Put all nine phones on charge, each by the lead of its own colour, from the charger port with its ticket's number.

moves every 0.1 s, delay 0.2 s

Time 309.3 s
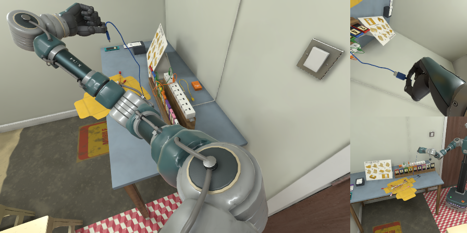C547 R444547401592519534467492594000t516538606i519551608m507545563r490543556l478542551e470581333 E436547

hold
R502499499
hold
hold
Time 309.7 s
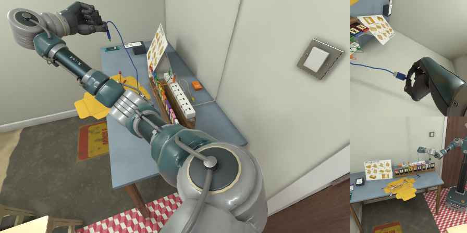C547 R444547401592519535466492594000t516538607i520551608m507546562r490544556l478542550e470582333 E436547

R501500499
hold
hold
hold
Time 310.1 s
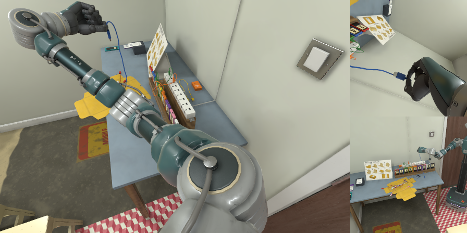C547 R445547401592519535466492594000t516538607i520551608m507546562r490544556l478542550e470582333 E436547

hold
hold
hold
hold
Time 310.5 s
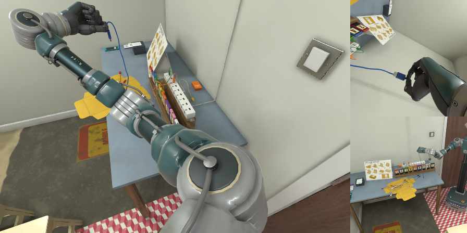C547 R445547401592519535466492594000t516538607i520551608m507546562r490544556l478542550e470582333 E436547

hold
hold
hold
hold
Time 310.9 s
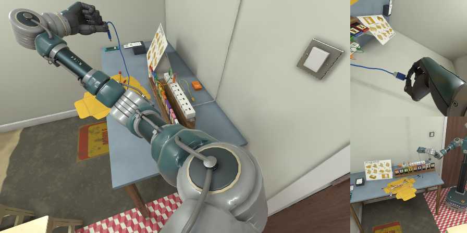C547 R445547401592519535466492594000t516538607i520551608m507546562r490544556l478542550e470582333 E436547

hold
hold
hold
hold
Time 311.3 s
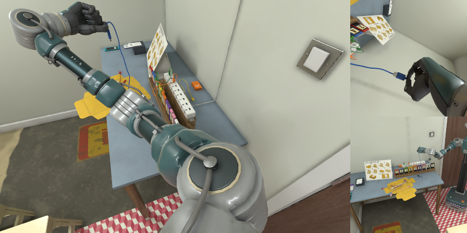C547 R445547401592519535466492594000t516538607i520551608m507546562r490544556l478542550e470582333 E436547

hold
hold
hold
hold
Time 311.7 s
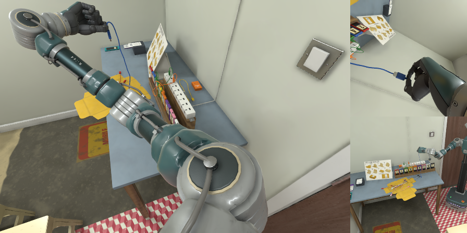C547 R445547401592519535466492594000t516538607i520551608m507546562r490544556l478542550e470582333 E436547

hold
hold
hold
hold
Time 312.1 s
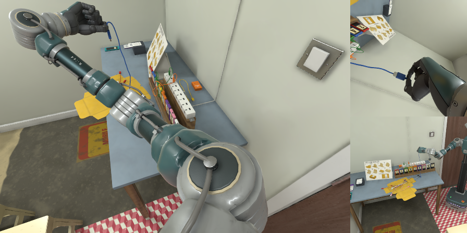C547 R445547401592519535466492594000t516538607i520551608m507546562r490544556l478542550e470582333 E436547

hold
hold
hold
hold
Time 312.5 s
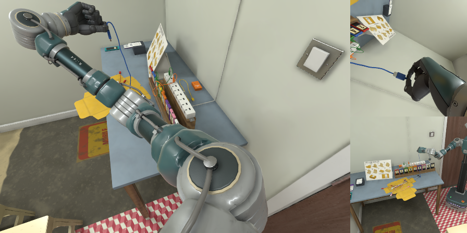C547 R445547401592519535466492594000t516538607i520551608m507546562r490544556l478542550e470582333 E436547

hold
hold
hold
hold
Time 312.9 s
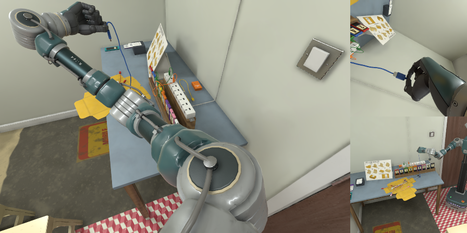C547 R445547401592519535466492594000t516538607i520551608m507546562r490544556l478542550e470582333 E436547

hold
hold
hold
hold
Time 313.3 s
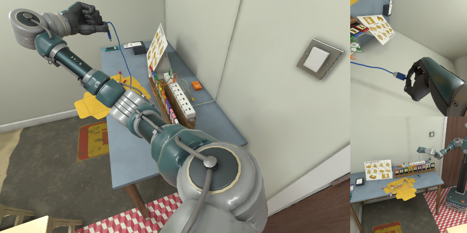C547 R445547401592519535466492594000t516538607i520551608m507546562r490544556l478542550e470582333 E436547

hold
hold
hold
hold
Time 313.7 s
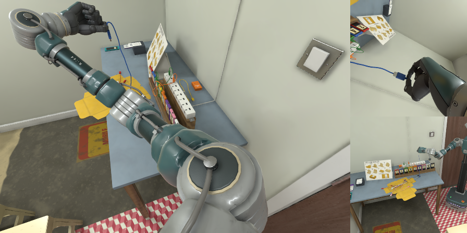C547 R445547401592519535466492594000t516538607i520551608m507546562r490544556l478542550e470582333 E436547

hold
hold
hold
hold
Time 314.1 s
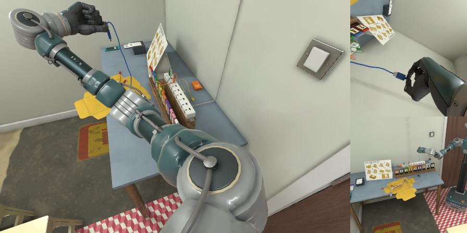C547 R445547401592519535466492594000t516538607i520551608m507546562r490544556l478542550e470582333 E436547

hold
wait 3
R500499497500500501500
R498498497498500507500
R494497496495500514500
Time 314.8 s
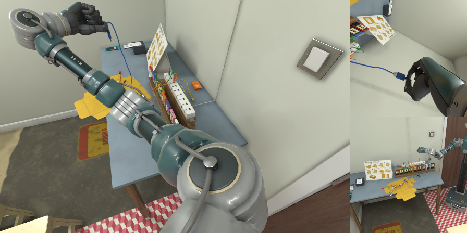C547 R445547401592519535466492594000t516538607i520551608m507546562r490544556l478542550e470582333 E436547

R487496494492500521500
R478497492491500527500
R466498489490500530500
R457499487490500531500t503513493i502488492
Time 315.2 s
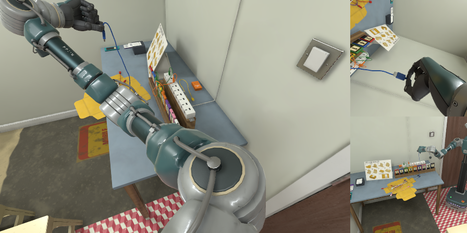C547 R439547400583547531469492595000t516538607i520551608m507546562r490544556l478542550e463574330 E436547

R456499486490500530500
R461500488490500530500t503515491i503486490
R473500491491500528500t503518489i503484488
R484499494492500526500t504520487i504483486
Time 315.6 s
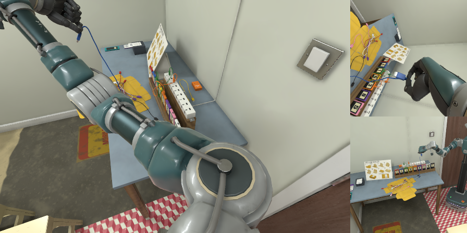C547 R422549395559578522472494596000t516538607i519550608m507546562r490544556l478542550e455564324 E436547

R493499496493500521500t504519488i504483487
R497498497495500516500t503515491i503487490r500500499l500501500
R499499498497500509500t502512493i502489492
R499499498499500504500t503512493
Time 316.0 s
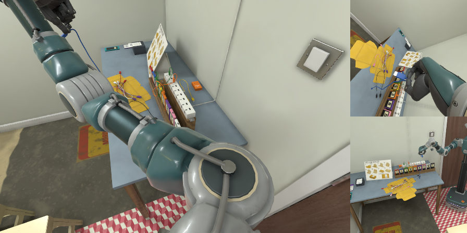C547 R414549393527596511474496596000t516538607i519550608m507546562r490543555l478542550e452559321 E436547

Rl501500500
Rr500500501
hold
R502499498
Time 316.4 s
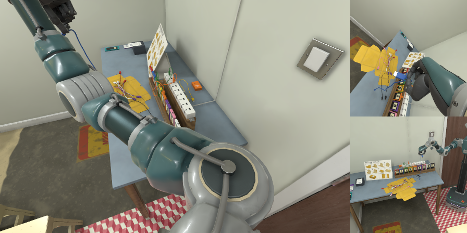C547 R413549393524597510474497596000t516538607i520550608m507546562r490543555l478542550e452559321 E436547

hold
hold
hold
hold
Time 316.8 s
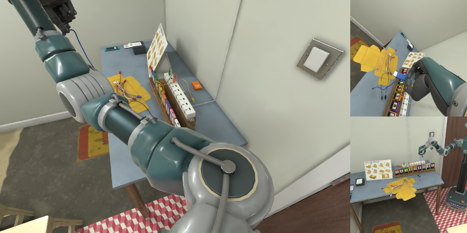C547 R414549393524597510474497596000t516538607i520550608m507546562r490543556l478542550e452559321 E436547

R501510498
R502523498
R503536500501500497500
R507542502502500494500
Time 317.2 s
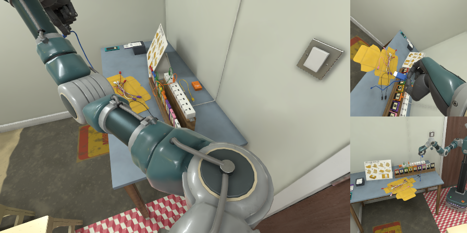C547 R414554393524597510474496596000t516538607i520550608m507546562r490543556l478542550e452563321 E436547

R517543507503500487500
R529539513505500481500
R540530520506500479500
R547523523506500481500
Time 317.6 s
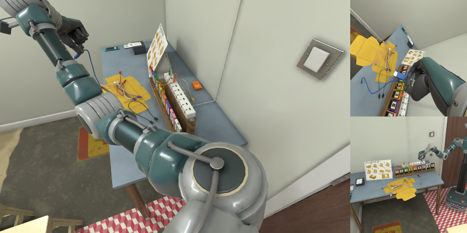C547 R421571397540591515473496596000t516538607i520550608m507546562r490543556l478542550e457578322 E436547

R551519525505500484500
R553520525504500486500
R553520526504500488500
R553520526504500489500
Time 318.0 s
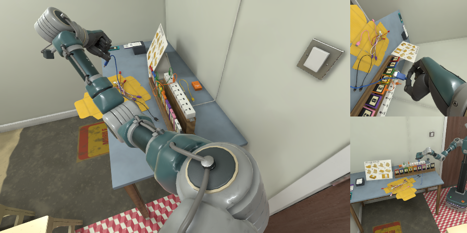C547 R442580408560577521472496596000t516538607i520550608m507546562r490543556l478542550e469590328 E436547

R553519526503500490500
R553519526503500490500
R553519526504500490500
R553520525505499488500t502513492i502488491
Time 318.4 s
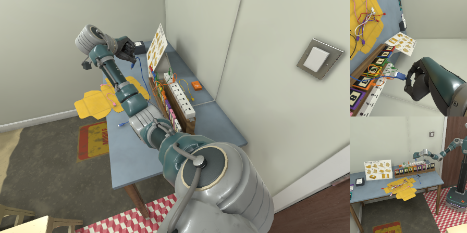C547 R464588420571566524471495596000t516538607i520550608m507546562r490543556l478542550e485598333 E436547

R552520525505499487500t503512493i502489492
R551520525505500486500t502513492i502488491
R547520523506500483500t502512493i502489492
R541520519508499481500t503513492i503488491
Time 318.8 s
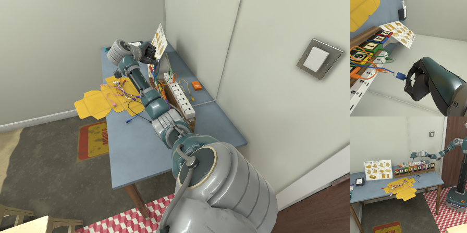C547 R483595430580552529470494595000t516538607i519550608m507546562r490543556l478542550e497603335 E436547

R532521514508499481500t502512493i502489492
R525522510507499484500
R517522506504499489500t503512493
R511520503502500494500
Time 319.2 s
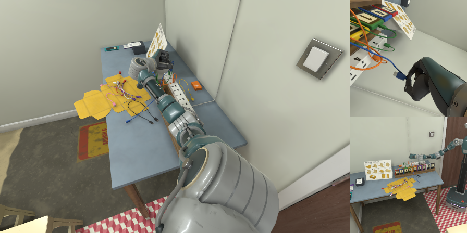C547 R498603439590527533468492594000t516538607i519550608m507546562r490543556l478542550e511606336 E436547

R506512500501500498500
hold
hold
hold
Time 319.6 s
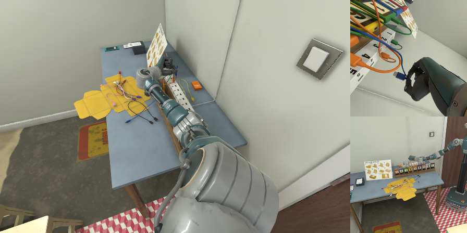C547 R503610441592518534467492594000t516538607i520550608m507546562r490543556l478542550e515608335 E436547

hold
hold
R499498498
hold
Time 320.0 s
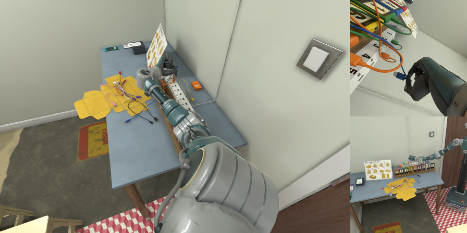C547 R503609441592519534467492594000t516538607i520550608m507546562r490543556l478542550e515608335 E436547

hold
hold
hold
hold
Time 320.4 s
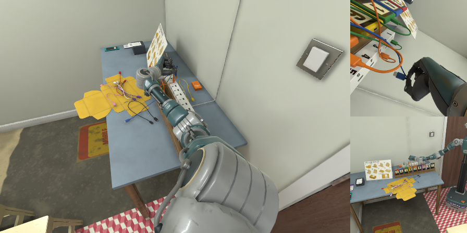C547 R502609441592519534467492594000t516538607i520550608m507546562r490543556l478542550e515608335 E436547

hold
hold
R501507499501506501500
R502516500501511501500t502511494i502490493
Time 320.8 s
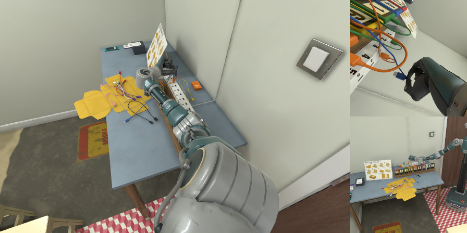C547 R502609441592519534467492594000t516538607i520550608m507546562r490543556l478542550e515608335 E436547

R501524500500511501500
R501526499500508501500t502510495
R501524498i502491494
R501518497501502500500
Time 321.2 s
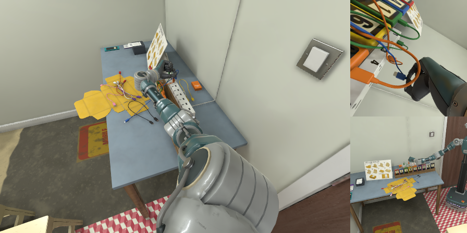C547 R503619441596520521480491598000t516538607i519550608m507546562r490543556l478542550e506605336 E436547

R502510498
R501503498500500500500
hold
hold
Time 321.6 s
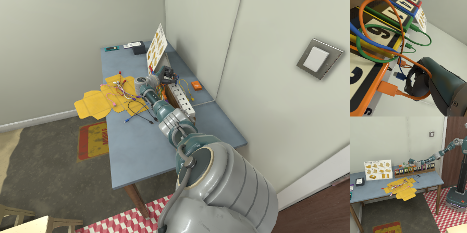C547 R503624441596520519482491598000t516537607i519550608m507546562r490543556l478542550e503604336 E436547

R501499498500496500500
R501499498500491500500t502509495
R502499497499489500500
R503499497499490500500
R502501498
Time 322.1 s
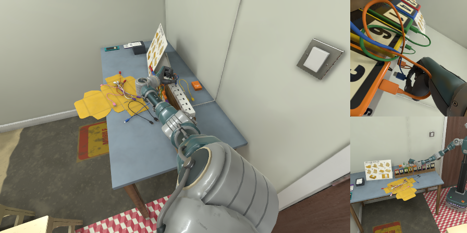C547 R503624441594520527474491596000t516537607i519550608m507546562r490543556l478542550e510608334 E436547

R501502499
R500504499
R500505498500500501500
R501504498499500505500
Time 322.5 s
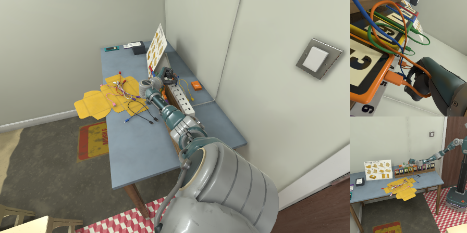C547 R503625441592520533468492594000t516537607i519550608m507546562r490543556l478542550e512610333 E436547

R501503498497500509500t502510494
R501503498496500511500t503512493i503489492
R501502498496499512500t503514492i503488491
R501502498496500512500t503515491i503486490
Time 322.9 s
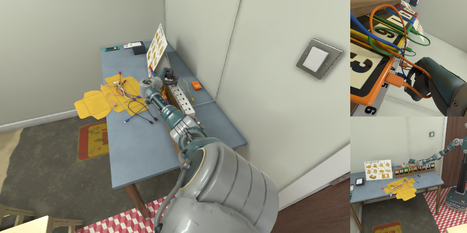C547 R503626442590528532469492595000t516537607i519551608m507546562r490543556l478542550e513610333 E436547

R501502499497500511500t504517489i504485488
R500502499498500507500t504519488i504484487
hold
hold
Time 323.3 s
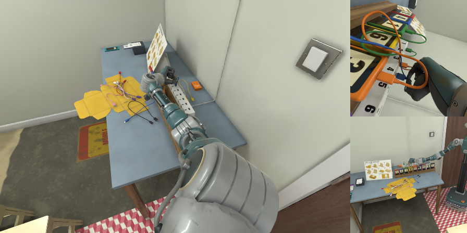C547 R503627442585543531470492595000t516537607i519550608m507546562r490543556l478542550e514610333 E436547

hold
hold
hold
hold
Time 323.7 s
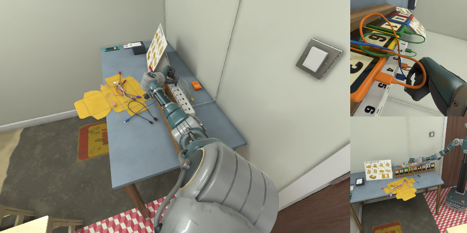C547 R503627442584544531469492595000t516538607i519551608m507546562r490543556l478542550e514610333 E436547

hold
hold
hold
hold
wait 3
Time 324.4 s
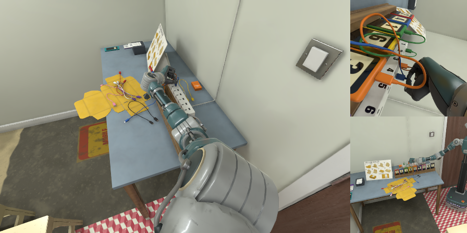C547 R503627442584544531469492595000t516538607i519551608m507546562r490543556l478542550e514610333 E436547

hold
hold
hold
hold
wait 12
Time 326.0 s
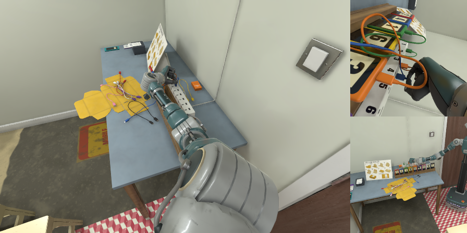C547 R503627442584544531469492595000t516538607i519551608m507546562r490543556l478542550e514610333 E436547

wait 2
R500499498
hold
R500499498496500499500
R501500498493500498500
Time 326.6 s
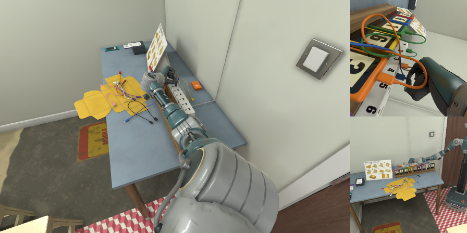C547 R503628441584545531470492595000t516538607i519550608m507546562r490543556l478542550e514610333 E436547

R501502498494500498500t504517489i504485488
R501504498t503514491i503487490
R501506498t503516490i503485489
R501507498t504517489i504484488
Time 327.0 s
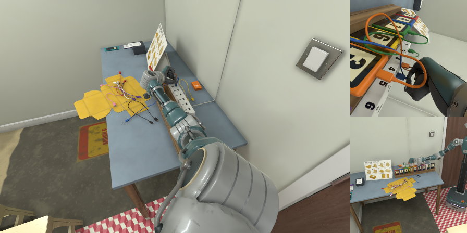C547 R503628441585544528469500595000t516538607i519551608m507546562r490543556l478542550e512609334 E436547

R501507499t504518488i504483487
hold
R500507498
hold
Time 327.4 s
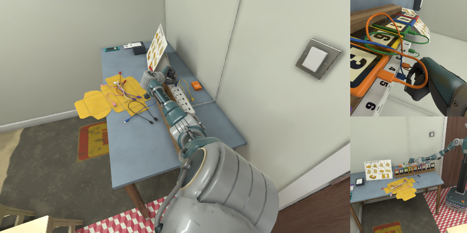C547 R503628442585544528470499595000t516538607i519551608m507546562r490543556l478542550e512609335 E436547

hold
R500505498
R500502498i504484487m500499501l500500501
R500500498t503513492i503489491m500499503r500499501
R500499498t502503497i500501497m500500504r500498506l501498505
Rt502494500i499511499m499499509l501498505
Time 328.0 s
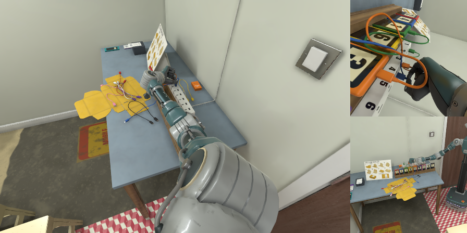C547 R503628442585545527470500595000t516538607i519550608m507545563r490543556l478542551e512609334 E436547

R501499498t501493500i498513500m499499505r500499504l501498507
Rt501492501m500500503r500500502
Rt500496501i499504501m500500502r500500502l500499503
Rt500499500r500500502
